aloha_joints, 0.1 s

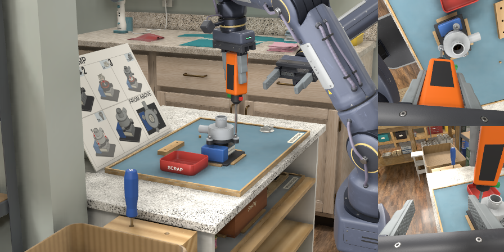R joints 38 6 40 127 61 53 -122, 358 -40 205, 16 93 -34, 99 -17 0, 80. L joints -18 32 21 72 -22 89 -75, 461 23 231, -3 -9 -100, 90 -43 1, 42. Torso joints 460. Base. Camera -157 1469 546, 44 -85 -27, -89 -46 -1
[-0.321, 0.562, 0.373, 1.253, -0.381, 1.555, -1.303, 0.38, 0.667, 0.113, 0.702, 2.214, 1.061, 0.929, -2.124, 0.73, 0.460, 0.000, 0.000, 0.000]

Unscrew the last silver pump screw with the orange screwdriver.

[-0.313, 0.568, 0.370, 1.276, -0.381, 1.532, -1.302, 0.29, 0.667, 0.112, 0.702, 2.212, 1.060, 0.930, -2.120, 0.73, 0.459, 0.000, 0.000, 0.000]
